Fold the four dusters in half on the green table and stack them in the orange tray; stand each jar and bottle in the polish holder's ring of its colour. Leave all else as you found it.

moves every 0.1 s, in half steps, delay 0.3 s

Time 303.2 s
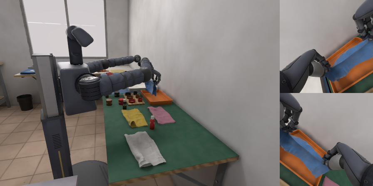C519 R533583561504600506591494540000t515541625i522551626m505550626r487547622l472549609e505546467 L521583604507600497402507482000t515458624i522447626m506449626r487453621l472451609e416549588

hold
hold
hold
hold
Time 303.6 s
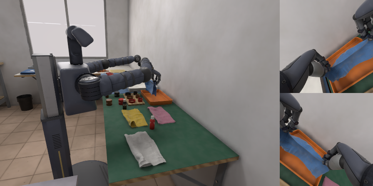C519 R533583561504600506591494540000t515541625i522551626m505550626r487547622l472549609e505546467 L521583604507600497402507482000t515458624i522447626m506449626r487453621l472451609e416550588

hold
hold
R508500502500500496500 L508500502502500497500
R517500503502500492500 L516500505501498494500
R520500505502498492500 L520500505502498492500
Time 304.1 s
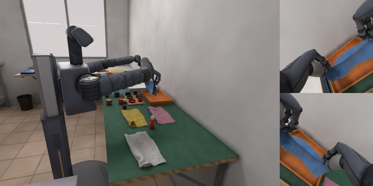C519 R533583561504600506591494540000t515541625i522551626m505550626r487547622l472549609e505546467 L521584604507600497402507482000t515458624i522447626m506449626r487453621l472451609e416550588

R523500504502498492500 L522498506502498492500
R523500504502500492500 L522498506502498492500
R525500505503500490500 L524500507503498490500
R525500508502498489500 L526500506504498489500
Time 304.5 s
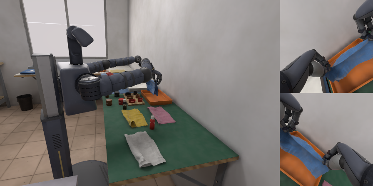C519 R537583562510599507591488541000t515541625i522551626m505550626r487547622l472549609e505547468 L525584606512599499403512481000t516458624i522447626m506449626r487453621l472451609e418551587

R526500506502498489500 L526500506503498488500
R528500507504500489500 L528500507502498489500
R529500506504500489500 L528500507503498488500
R529500506503498488500 L528500507503498488500
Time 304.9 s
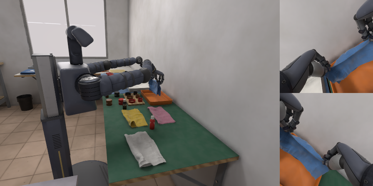C519 R543584564517598509589481541000t515541625i522551626m505550626r487547622l472549609e504548469 L531584607520598501404520480000t516458624i522448626m506449626r487453621l472451609e421552586

R528498507504498486500 L530500508503498488500
R530500508504498486500 L530500508504498486500
R530502508504498486500 L530502508504498486500
R532506509502498485500e493502508 L532504509505496484500
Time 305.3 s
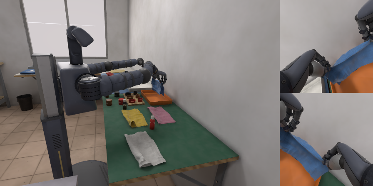C519 R550583566526596512586471541000t515541625i522550626m505550626r487547622l472549609e504549469 L538584609529596503407529479000t516458624i521448626m506449626r487453621l472451609e425554583

R536510510503496483500 L534510509503496483500
R536514510504496481500 L536516510503496483500
R533522508505498484500 L536520510504496481500
R526526506503498488500 L528524507504498486500
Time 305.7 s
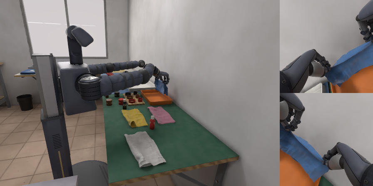C519 R558584568537592514581461543000t514541625i522550626m505550626r487547622l472549609e502550471 L545585611540592506411540478000t516458624i521448626m506449626r487453621l472451609e429557580

R516528505501498491500 L516528505502498492500
R504532500e500530500 L503534502e506510497
R497540498502500501500i496474486 L496540500500500500500e497516501
R491542495500500504500 L491542499500500504500
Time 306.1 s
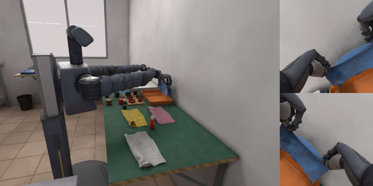C519 R564591570546587517576452543000t514541625i522550626m505550626r487547622l472549609e501555473 L552591613549587509416549476000t516458624i521448626m506449626r487453621l472451609e434562576

R487540495499500506500 L486542496499500506500
R478534494499502509500 L478534494498502508500
R470528492498504511500 L468528491498502511500
R465524489497502512500 L464522490497502512500
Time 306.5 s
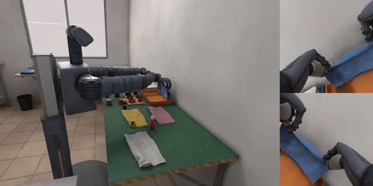C519 R562599569543589516578454543000t514541625i522550626m505550626r487547622l472549609e502561472 L550599612546588508415547476000t516458624i521448626m506449626r487453621l472451609e432566577

R465522489497502512500 L464522490497504512500
R467522490497504512500 L467522490499504513500
R466520491496504514500 L467522490498502515500
R467518490496502514500 L466518491497502512500
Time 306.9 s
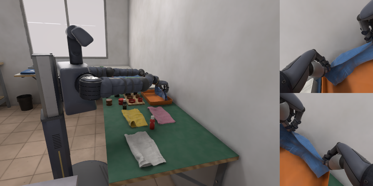C519 R555605567535592514582462542000t514541625i522550626m505550626r487547622l472549609e503563469 L543605610539592506411539477000t516458624i521448626m506449626r487453621l472451609e426567581

R467518490497502512500 L466516491497504512500
R467520490498502511500e506502494 L466518491497504512500
R468520491498502511500 L468518491497502512500e477492512
R469516489497502510500 L468518491497502510500e479492513
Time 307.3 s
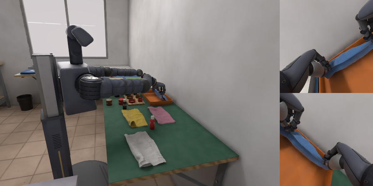C519 R547609565526596512586471541000t514541625i522551626m505550626r487547622l472549609e504565468 L535610608529595504407530479000t516458624i522447626m506449626r487453621l472451609e420567585

R468516491497502510500 L468516491497504510500
R470516492497502510500 L470516492498504511500
R472516493497502510500 L472516493499502509500
R475516492498500508500 L473516491498502508500
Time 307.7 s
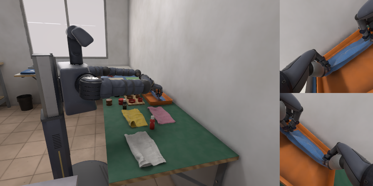C519 R539614562519598509589479540000t514541625i522551626m505550626r487547622l472549609e505565467 L527614606521598501404521481000t516458624i522447626m506449626r487453621l472451609e416566588

R475516492498500508500 L474516494498502508500
R477516491498500508500 L478514494498502508500
R481516493498500508500 L480516495498500508500
R482516494498500508500 L482516494498500508500
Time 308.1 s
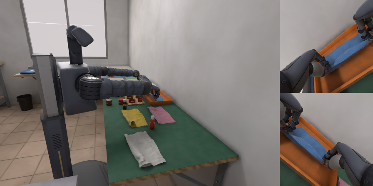C519 R533617561513599508590485540000t514541625i522551626m505550626r487547622l472549609e505567466 L521617604516599500403515482000t516458624i522447626m506449626r487453621l472451609e412566589

R484514495498500508500 L484516495498500508500
R487514495498500508500 L486516496498500508500
R489514496498500508500 L488514497498500508500
R492510498 L494508499
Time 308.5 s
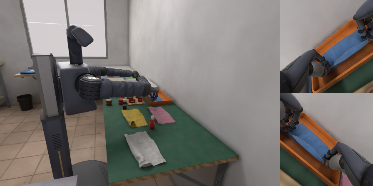C519 R529621560507600506591491540000t514542625i522551626m505550626r487547622l472549609e505569465 L517621603510599498402509481000t516458624i522447626m506449626r487453621l472451609e410567590

L498502499
hold
hold
R504502500 L503504502
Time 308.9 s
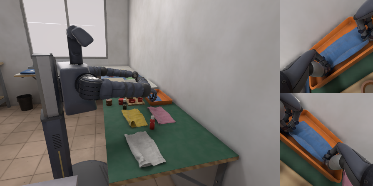C519 R527623559504600505591495540000t514542625i522551626m505550626r487547622l472549609e505570465 L515623603506600497402506481000t516458624i522447626m506449626r487453621l472451609e410567590

R506506501 L506508501
R511510502 L509508501
R512508503 L510506503
R512504503 L513506505
R514502504 L514504504
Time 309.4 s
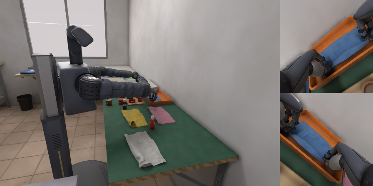C519 R528624560504600505591495540000t514542625i522551626m505550626r487547622l472549609e505571466 L516624603506600497402506481000t516458624i522447626m506449626r487453621l472451609e411568589

R514502504 L514504504
R512502503 L511504504
hold
hold
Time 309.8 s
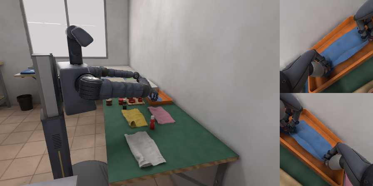C519 R531625560504600505591495540000t514542625i522551626m505550626r487547622l472549609e504571467 L519624603506600497402506481000t516458624i522447626m506449626r487453621l472451609e415568588

hold
Rt506540476i497477488m500489493r500502500l500502500 L502504501501502503500t505462477i497523488m499512493r500498500l499498500
R502500501499500502500t503518490i498493496m500502497r500512501l498509501 Lt502483491i499507496m499500497r499489501l498490501
Rt501491499i499513499m500513500r499521500l499520501 Lt500510499i499487500m499484500r499483501l499483501
R503500499501500503500t501480500i500518500m501517500r499521500l500522500 L501502503499500502500t500521501i499483500m502479501r500482500l500479500
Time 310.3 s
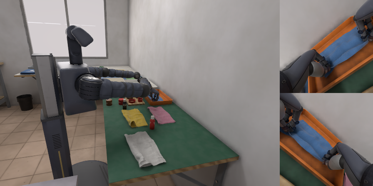C519 R532625561504600505591495540000t514542625i522551626m505550626r487547622l472549609e504571467 L520625604506600497402506481000t516458624i522447626m506449626r487453621l472451609e416568587

Rt502476501i500521499m501518500r501514499l502515499 Lt500525502i499482499m501481500r501489499l501486499
R502498501t501483501i500513500m501512500r501507499l501507499 L503498499t499516501i500489499m501491499r501490499l501491499
Rt500495500i500504499m501506500l501503499 Lt500505500i500497499m500498499l501496499
Ri500499500 Lm500501500
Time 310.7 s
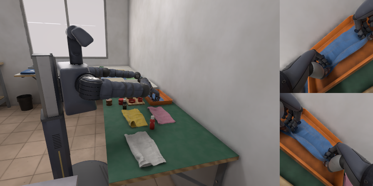C519 R532625560502600505591496540025t515527624i521568626m503566625r486569622l472571610e504571467 L520625604505600496402504482028t515473624i521432626m504430626r487434622l471430610e417569586

R500498500 L501498498
L501496498
R500498500
R500498500 L502498501
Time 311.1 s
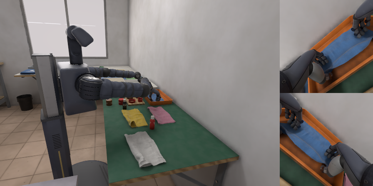C519 R532625561502600505591496540036t515522624i521572625m504572625r487572621l472574609e504571467 L520625604505600496402504482036t515478624i521428625m504428625r487428621l472426609e417568586

R500496500 L502496501
R503496499
R503494499 L500494500
R500492500 L500492500
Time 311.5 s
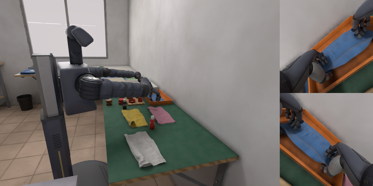C519 R533624561502600505591496540035t515522624i521572625m504572625r487572621l473574609e504571467 L521624604505600496402504482035t515478624i521428625m504428625r487428621l472426609e417568586

R500488500e502486504 L500488500
R500486500 L500486500
R500486500 L500484500
R500484500 L501484498
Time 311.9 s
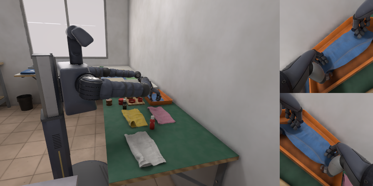C519 R533623561502600505591496540035t515522624i521572625m504572625r487572621l473574609e504569467 L521623604505600496402504482035t515478624i521428625m504428625r487428621l472426609e417567586

R502480501 L503482499
R503480499 L502480501
R501480498 L502478501
R503476499 L502476501
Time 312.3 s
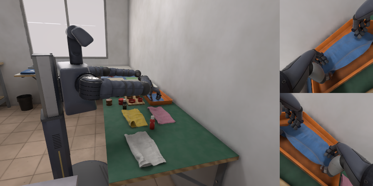C519 R533619561502600505591496540035t515522624i521572625m504572625r487572621l473574609e504567467 L521620604505600496402504482035t515478624i521428625m504428625r487428621l472426609e417566587

R503474502 L503474499e506482501
R503474502 L503474499
R500484500 L503482499
R500494500
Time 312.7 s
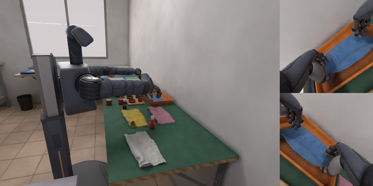C519 R534614561502600505591496540035t515522624i521572625m504572625r487572621l473574609e505565467 L522615605505600496402504482035t515478624i521428625m504428625r487428621l472426609e418563587

hold
R500500500
R503500499t500503500i500497500m500497500r500497500l500497500 L503500502501498498500t500496500i500503501m500503500r500503500l500503500
R520500505503500488500t501510498i500496499m500498499 L521500508504496489500t500494499i500501500m500502499
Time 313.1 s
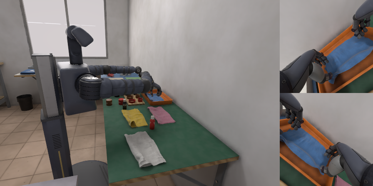C519 R534612561502600505591496540035t515522624i521572625m504572625r487572621l473574609e505564467 L522612604505600496402504482035t515478624i521428625m504428625r487428621l472426609e418562587

R538502511505498475500t500502500i500498500m500498500l500496500 L539502513506494478500t501483496i500507499m500505499r500505500l500505500
R544504512506496471500t500503500i500496500m500496500r500496500l500496500 L546506516507494472500t500498500i500503500m500502500l500504500
R545506510506496474500i500498501r500496500l500495500 L545506517507494472500t501491498i500507499m500503500r500505500l500505500
R539506509505496475500t500502501i500497501m500496501r500496500 L540506514505494475500t499505502i500500501m500502501r500502500
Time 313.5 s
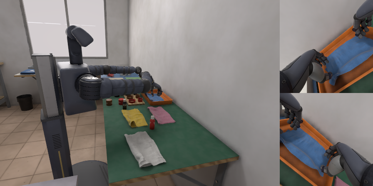C519 R537612562508599507591490541027t515527623i521569625m504570625r487569621l472572609e504564468 L525612606511599499402510480029t515474624i521430625m504431625r487431621l472429609e419564586

R535508507506496478500t500502500i500496500m500496500r500496500l500496500 L537506512504494477500t500500501i500501500m500501500r500504500l500504500
R533508508505498480500t500503500i500495500m500496500e494506506 L532508512504496481500t501488496i500507498m500505498
R528508507505500484500t500504500m500496500r500497500l500498500e493502508 L527508509505496484500t500500501i500502500m500502500
R521508508503498490500t501510497i500494498m500498499 L521510508504496489500t500492498i500505499m500503500
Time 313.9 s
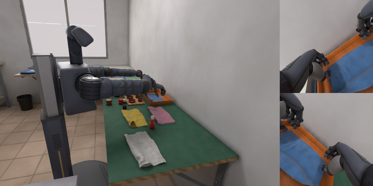C519 R547613565527596511586471543023t515528624i521566626m504566625r487565621l472567609e504567468 L536613609530595504407530477019t516468623i521435625m504434625r487435621l472434609e422569583

R516510505501498494500t500501500i500499500m500499500 L518510506t499506503i500498502
R512514503t500507498i500495499m500498499 L515512506501500498500t500494498i500503499m500502499
R511518502t501515495i500491497m500495498 L512518503t502481493i499510497m500506498
R509522501t499500500i500499500m500499500 L508524502t500504501i500500501m500501501
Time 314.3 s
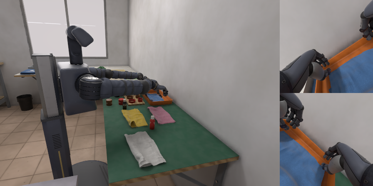C519 R554615566537592514581461543010t516535623i521559624m504561625r487562621l472564609e502568470 L542615612539592507412540475010t516463623i521439625m504437625r487438621l472436609e426572580

R506526501t499493502i500505501m500502501 L505524503i500497502
R503524502 L505522503
R502522501i500504501 L504522500
R503516499t500498501 L501518498
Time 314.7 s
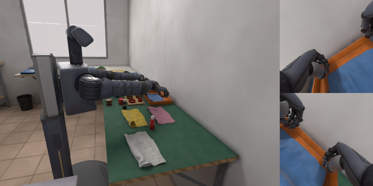C519 R556619567537592514581460543002t516541621i521556624m504559624r487562621l472564609e500570471 L544619613540592507412540476002t516458622i521442625m504440624r487438621l472436609e430575577

R503512499 L500514500
R500510500 L499510502
R497508501 L500506500
L498502499
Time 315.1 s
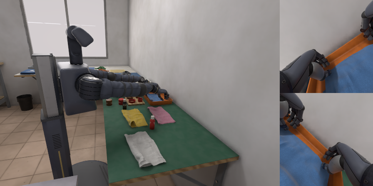C519 R556623567537592514581460543015t515532624i521561625m504562625r487562621l472564609e499573472 L545624613540592507412540476014t515468624i521439626m504439626r487438621l472436609e432577574

Re497512498 L496504500
R497506501t501498501 L492502502
R496504500 L489502503
R495504501t501496501 L487502502t499501501
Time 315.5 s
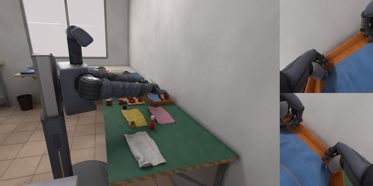C519 R556624567538592514581460543013t514534624i521561625m504562625r487562621l472564609e498574472 L544625613540591508412540476014t515467624i521439626m504439626r487438621l472436609e432578574

R495504501t501495501 L488502500t499502501
R493504500 L487502502e482492515
R495504501t502494501 L488502500
R495504501 L488502500t499504501
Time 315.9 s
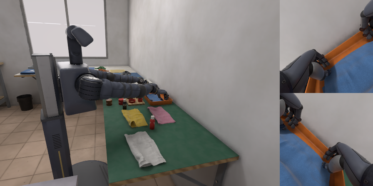C519 R555624567538592514581460543012t514535624i521561625m504562625r487562621l472564609e498574472 L542625613540591508412540476012t515466624i521439626m504439626r487438621l472436609e428578577

R492504502t501494502 L488502500
Rt501494502 L487502502
R495506501t501494502 L487502502t499505500
R492506502t501493501 L487502502
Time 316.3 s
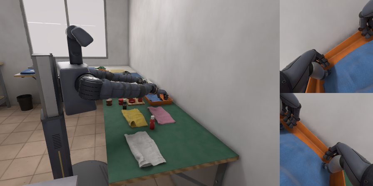C519 R554624567538592514581460543013t515534624i521561625m504562625r487562621l472564609e498574472 L539625613540591508412540476012t515466624i521439626m504439626r487438621l472436609e424576580

R492506502 L488504500t499505500
L493504500
Rt500493502
Rt500493502
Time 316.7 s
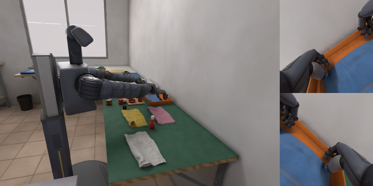C519 R553624568538592514581460543013t516534624i521561625m504562625r487562621l472564609e498575472 L537625613540591508412540476014t515467624i521439626m504439626r487438621l472436609e421576582

hold
L502502501
R500500500t499492501 L502496501
R498494499 L502488501t500505502
R498486499 L500480500
R500478500t499497501 L500476500t501499501
